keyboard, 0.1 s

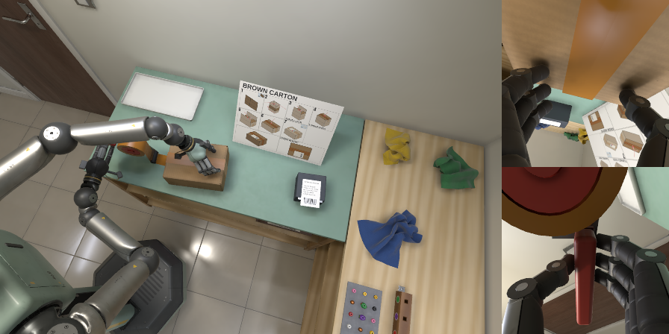R -575 1039 490, 14 4 99, -46 89 3, 16, tips 0 -18 144, 23 17 147, 0 15 146, -23 14 146. L -158 1097 432, 48 87 -7, -5 11 99, 78, tips 0 49 145, 23 -47 146, 0 -47 147, -23 -47 147. Base. Camera 1224, 0 94 35, 100 0 0

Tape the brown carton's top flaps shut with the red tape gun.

R> a1 r20 i1 j6 x15 L> z2
